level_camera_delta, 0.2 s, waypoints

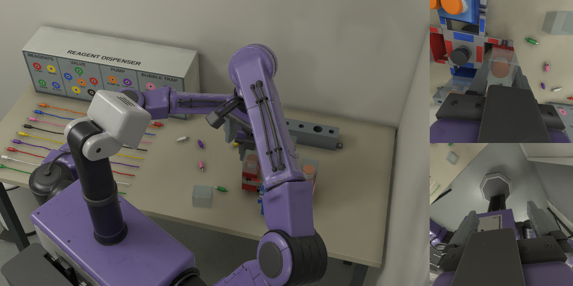R 54 854 797, 0 100 0, 74 0 -68, 94. L 82 1268 1146, 0 100 0, -96 0 28, 45. Base. Camera 1414, -2 72 69, 100 2 0

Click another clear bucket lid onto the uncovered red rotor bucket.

R500500500 L500502500500500500490 B500500500
